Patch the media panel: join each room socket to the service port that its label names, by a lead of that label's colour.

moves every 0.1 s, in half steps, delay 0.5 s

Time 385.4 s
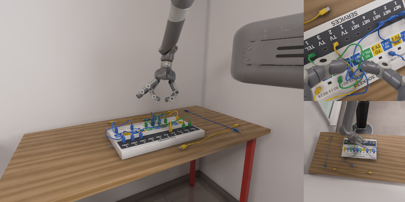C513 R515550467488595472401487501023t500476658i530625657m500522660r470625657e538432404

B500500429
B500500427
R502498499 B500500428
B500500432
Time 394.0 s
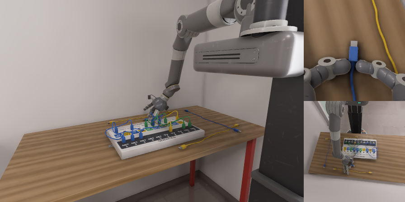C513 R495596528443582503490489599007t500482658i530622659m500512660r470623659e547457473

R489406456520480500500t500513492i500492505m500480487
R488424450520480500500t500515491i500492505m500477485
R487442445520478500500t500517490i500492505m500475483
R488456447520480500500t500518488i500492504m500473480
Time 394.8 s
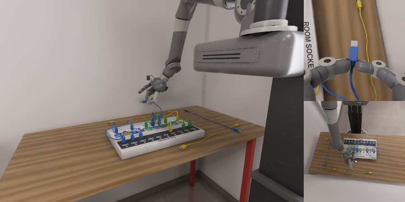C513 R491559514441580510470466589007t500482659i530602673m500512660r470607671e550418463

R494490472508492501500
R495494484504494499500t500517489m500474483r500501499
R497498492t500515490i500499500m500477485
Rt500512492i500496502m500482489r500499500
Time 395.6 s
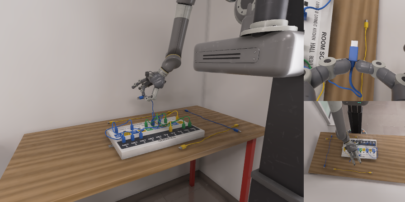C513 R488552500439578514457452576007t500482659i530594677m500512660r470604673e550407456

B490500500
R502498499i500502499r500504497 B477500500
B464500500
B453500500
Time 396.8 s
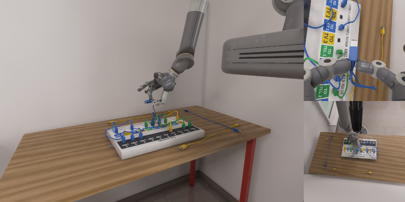C513 R502552469439578514457452576007t500482658i530594676m500512661r470602674e564407425

B485500500
B496500496
B500500484
B501500466
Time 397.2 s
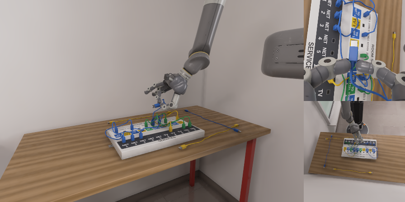C513 R512551449439578514457452576007t500482658i530594676m500512661r470602674e573407405

R506498501 B500500450
B500500440
B500500436
B500500439
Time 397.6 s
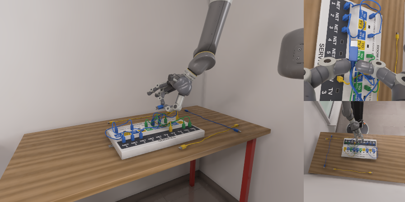C513 R517552449440578516459452578007t500482658i530594676m500512661r470602674e577407402

R500500500 B500500447
B500500459
R499500498 B500500475
R496500498 B502500491
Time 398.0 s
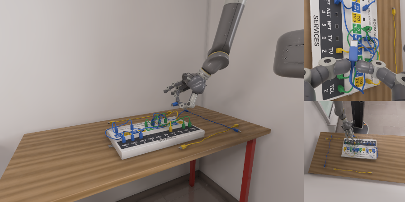C513 R544552464443578527474452584007t500482658i530594676m500512661r470602674e593407407

R493500498502500499500 B510500500
R496500501 B522500502
B535500501
B547500500
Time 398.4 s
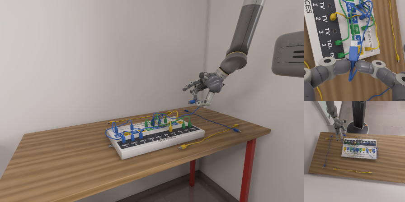C513 R561552470446578532483452586007t500482658i530594676m500512661r470602674e605407409

B555500500
B560500500
B561500500
B560500500
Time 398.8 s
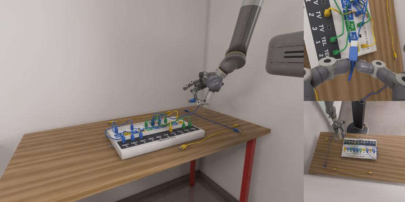C513 R559551478447578533483452586007t500482658i530594676m500512661r470602674e604407417

B556500500
B550500500
B540500500
B528500500
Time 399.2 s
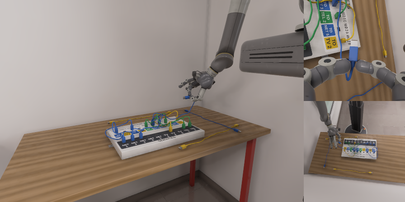C513 R556552504447578533483452586007t500482658i530594676m500512661r470602674e601407443

B515500500
hold
hold
hold
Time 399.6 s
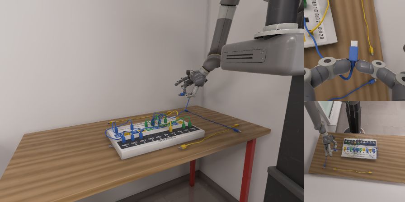C513 R553552526447578533483452586007t500482658i530594676m500512661r470602674e598407464

hold
hold
hold
hold
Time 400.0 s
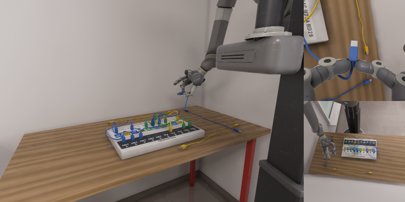C513 R553551529447578533483452586007t500482658i530594676m500512661r470602674e598407468

hold
R489496496503494498500
R472490486508488494500
R447488472516476491500
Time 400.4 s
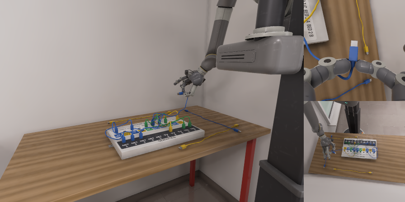C513 R553551529447578533483452586007t500482658i530594676m500512661r470602674e598407468

R426490458522464486500
R414496444525460484500t500510494m500485492
R407496435525460484500t500512493m500483490e412486468
R405498426525460487500t500513491m500480487e404490461
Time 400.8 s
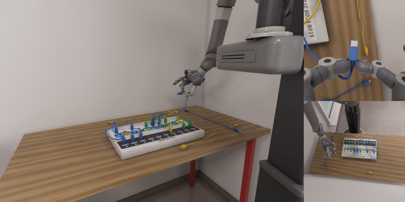C513 R550551528447578533478450584007t500482658i530594676m500512661r470602674e596406467

R405500419527460490500t500515491m500477485
R410502415529464489500t500516489m500475482
R416504410530468490500t500518488m500472480
R426504410530472493500t500517489m500474482
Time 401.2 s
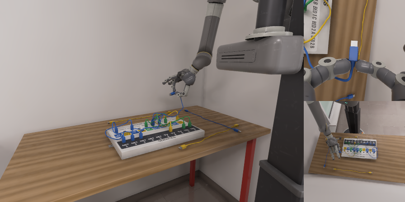C513 R530549514446578531447440560007t500482658i530594676m500512661r470602674e580402462

R437506415530476493500t500515490i500499501m500477484e403510430
R448508419530480490500t500512492i500496502m500482488r500504498e406514423
R455510419533482491500t500511493i500497501m500484490e415518421
R465510422533484491500t500512492i500499500m500481488r500505497e419526418
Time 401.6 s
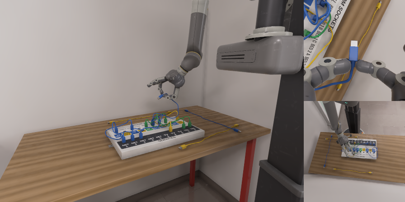C513 R510550495443575533430435529007t500482658i530594676m500512661r470602674e559401451

R472512426534486489500t500514491i500502499m500479486
R479514428536488488500t500512492m500481488
R487516432538488487500t500514491m500479486r500501499
R494520435539488486500t500516490m500476484r500501499
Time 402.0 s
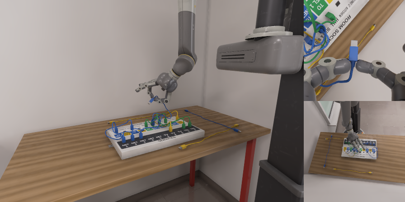C513 R500551479442571539424435505007t500482658i530592677m500512661r470604673e540404435

R501526434539486486500t500517488i500501500m500474481
R511536434540486483500t500518487m500473480
R520546440539488481500
R526562451525492484500
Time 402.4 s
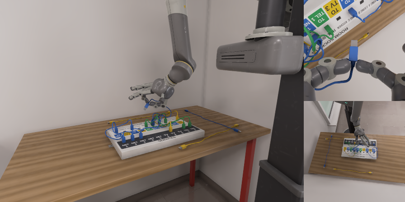C513 R495554462443563553419447477007t500482658i530593677m500512661r470606672e524412415

R527574465509496488500
R519562481500500493500t500517489m500474482
R508540494498500497500t500514491i500497501m500479486r500503498
R503518498t500512492i500498501m500481488r500504498
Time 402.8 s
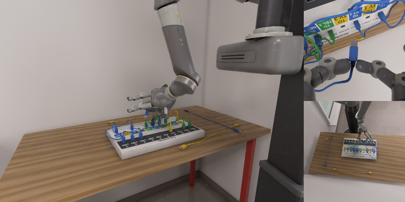C513 R498563449445554563417467456007t500482658i530594677m500512661r470603674e511428393

Rt500509494i500498501m500486492
hold
Ri500501499r500503498
Rr500501499
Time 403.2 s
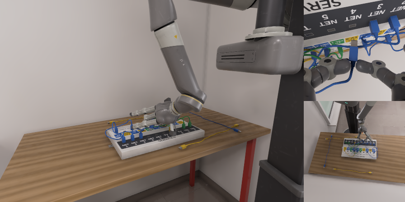C513 R501574445447556564416472455007t500482658i530593677m500512661r470602674e507442388

hold
Ri500508496r500506495
Ri500517491r500513491
Ri500517491r500514490
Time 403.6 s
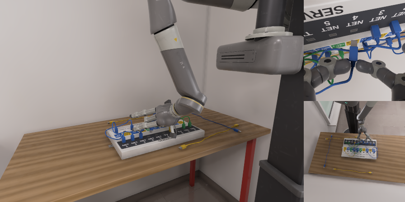C513 R501574445447556563416471455007t500482658i530593677m500512661r470607671e507443388

Ri500516490r500513489
Ri500515489
Ri500513490r500506495
hold
Ri500505496
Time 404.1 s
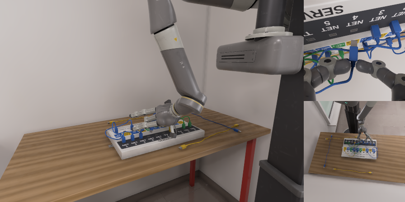C513 R501574445447556563416471455007t500482658i530603672m500512661r470615665e507442388

hold
hold
R492510506
R484520509500500497500
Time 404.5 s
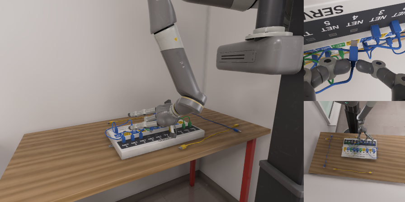C513 R501574445447556563416471455007t500482658i530621660m500512661r470621660e507442388

R486522505
R493518500
R499514498
R500510497
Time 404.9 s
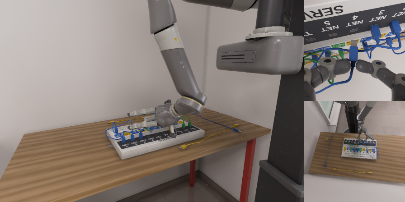C513 R500576446447556563415472455007t500482658i530624657m500512661r470624658e507443389

R502506499
R503504500
R501504502502500496500
R500504500506500491500
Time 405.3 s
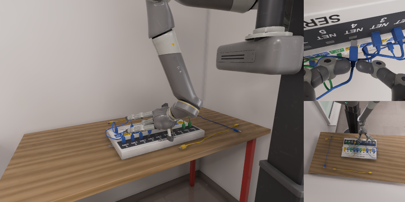C513 R498579446448557564415473455007t500482658i530624657m500512661r470624658e507446389

R495502496513500483500
R490502493517502475500
R488504491515502474500
R490506493513500478500
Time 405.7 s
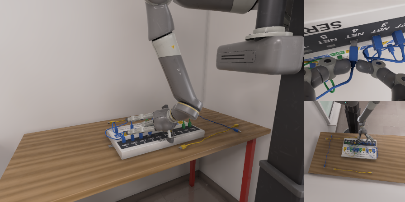C513 R499581446449557564415475454007t500482658i530624657m500512661r470624658e506448389

R495504496508500487500
hold
hold
hold
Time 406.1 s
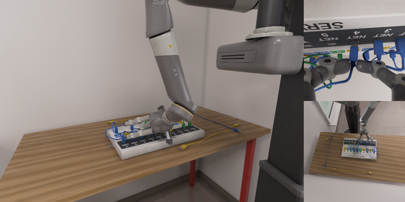C513 R497581445459557571412495453007t500482658i530624657m500512661r470624658e507446381

R498506501502500499500
R497508502502500496500
R497510502
R498512504498500501500
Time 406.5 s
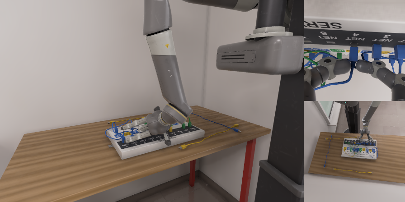C513 R496582445461557572412499453007t500482658i530624657m500512661r470624658e507446379

R498516507
R498516507
R499518506i500503498r500503497
R499518506
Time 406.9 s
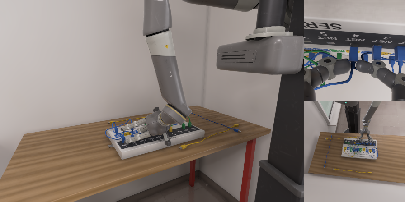C513 R496583445462557573412501453007t500482658i530624657m500512661r470624658e507446379

Rm500491495
Ri500502498
Ri500500499
Ri500499500m500490496
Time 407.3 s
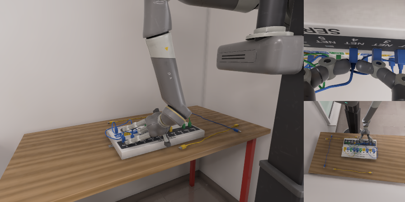C513 R496584445461557572412500453007t500482658i530626656m500512660r470624658e507448379

Rt500497500i500502499m500506500r500501498
R498508501t500493501i500501500m500511500
R500502500t500492501i500503497m500512500r500502498
R500498500t500492502m500512502r500503497
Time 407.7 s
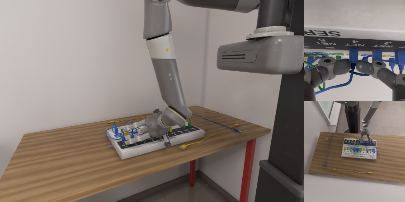C513 R496584445461557572412499452008t500482657i530626656m500513660r470624658e507449380

R500494500t500498500i500498501m500510502r500503497
R500482497m500507502r500505496
R505464496500502500500t500502500i500498502r500503497
R514436502488508507500m500502502r500504496e515422514
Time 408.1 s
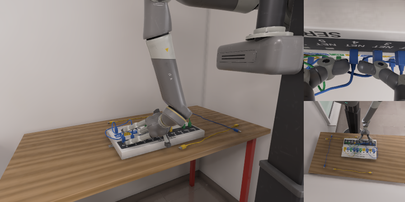C513 R496584445461558572412499453020t500476658i530626655m500520658r470621660e507448380

R525416514475514513500t500501500m500500501r500501499e526384545
R535420531465522516500m500496500r500501499
R541434545459530518500m500494499
R545448551456532518500
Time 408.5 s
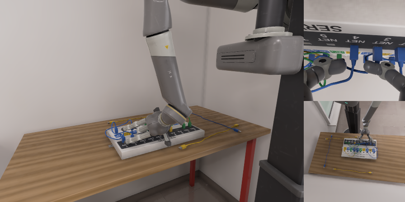C513 R497579444462558572411499454028t500476658i530625656m500527660r470624658e507444379

R548460552456534515500
R551470549458534514500
R554474550460536513500
R558478552460538510500e591442587
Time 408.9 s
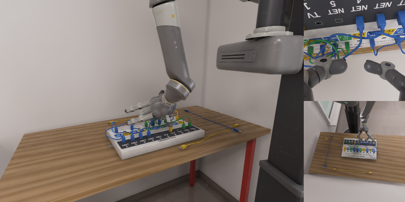C513 R503564450465570563407480470025t500476658i530625657m500525661r470625657e516418395

R562482551459542508500e588452572
R566486546460542507500e585462564
R565488544465542503500e582472557
R563492538471540501500e574480550
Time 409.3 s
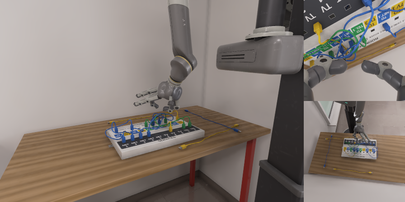C513 R516556461472585545407464508022t500476658i530625657m500522660r470625657e533401420

R561494535473538500500e575486551
R568496534470542497500
R577496537468548497500
R585498537468552494500
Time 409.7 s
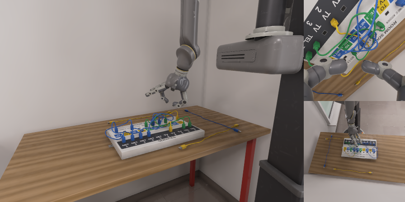C513 R528554470479593530415467542022t500476658i530625657m500522660r470625657e551392433

R589500533470556490500
R590504528473556487500
R591508525475556483500
R594510523477556479500
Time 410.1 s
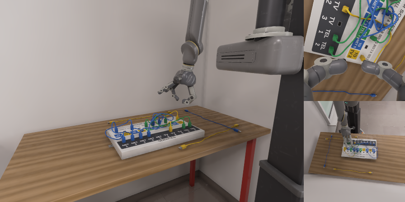C513 R546553478489599513438483577022t500476658i530625657m500522660r470625657e569390445

R596512519481556477500
R594516513484556475500
R593520508485556474500
R594526505489554471500
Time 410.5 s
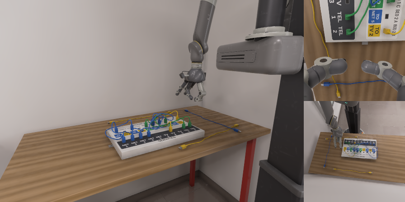C513 R567554484501600494476506597022t500476658i530625657m500522660r470625657e577393452

R593532501491554467500
R591538495494552465500
R586546491497552462500
R579560486500550460500
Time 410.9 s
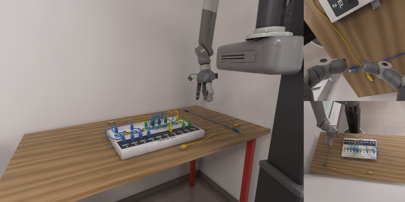C513 R588557486513597478522519596022t500476658i530625657m500522660r470625657e575400458

R573574484502548459500
R556584486504540465500
R536588488504530472500
R521570492503520480500
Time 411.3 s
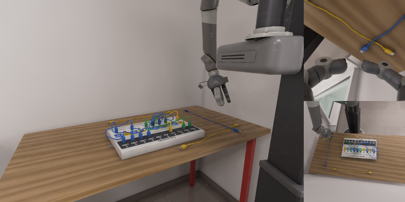C513 R608567484526590466563511577022t500476658i530625657m500522660r470625657e568415466

R509546496503512488500
R502524499
R499508498502500499500
hold
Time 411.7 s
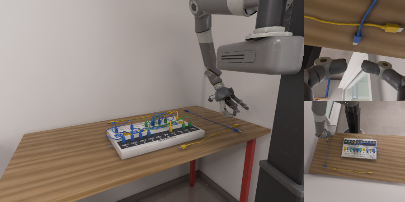C513 R618582481536583458581494558022t500476658i530625657m500522660r470625657e561440472

hold
R502510503
R506520505
R506524505
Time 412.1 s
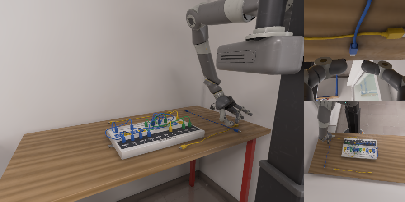C513 R620589481538582457584489553022t500476658i530625657m500522660r470625657e559448473

R502524503
R501522502
R500522500
R500520500
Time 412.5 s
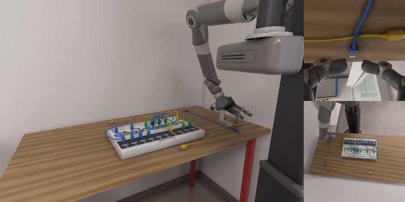C513 R620591481538582457584489553022t500476658i530625657m500522660r470625657e559450474

R500516500
hold
hold
Rt500501501m500496500
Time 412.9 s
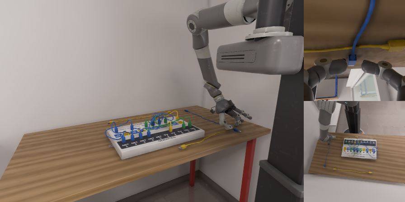C513 R621596482538582457584489553022t500476658i530625657m500522660r470625657e560454475

R502500499t500502501m500495500
Rt500503501m500495500
R502500499t500504500m500495500
Rt500504500m500495500
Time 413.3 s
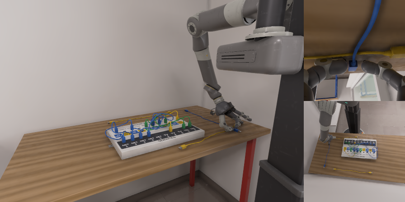C513 R620598482538582457584489553022t500477657i530625657m500522660r470625657e561456475

Rt500504500m500495500
Rt500504500m500495500
Rt500502499m500495498r500499501
R500498500i500496503m500495497r500496503
